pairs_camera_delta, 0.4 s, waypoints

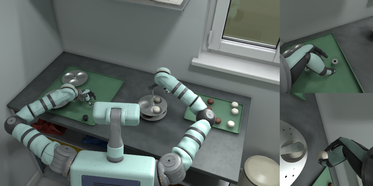R 148 -22 1538, 30 69 66, -3 -68 73, 16, tips 13 19 104, 13 58 105, 6 37 53. L -262 49 1562, 47 68 56, -12 68 -73, 27, tips 13 -12 104, 13 -66 105, 6 -37 62. Base. Camera 1155, 0 -73 -68

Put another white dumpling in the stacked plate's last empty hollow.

R: position x=-93 y=+2 z=-19 rotation rx=+0.2 ry=+6.4 rz=+6.4 grip=-15 thumb thumb_x=+0 thumb_y=+8 thumb_z=-2 index index_x=+1 index_y=-8 index_z=-2 middle middle_x=+0 middle_y=+0 middle_z=+0 | L: position x=+0 y=+0 z=+0 rotation rx=+0.2 ry=+0.2 rz=+0.3 grip=+1 thumb thumb_x=+0 thumb_y=+0 thumb_z=+0 index index_x=+0 index_y=-1 index_z=+0 middle middle_x=+0 middle_y=+0 middle_z=+0 | base forward=+0 left=-1 turn_left=+0.0
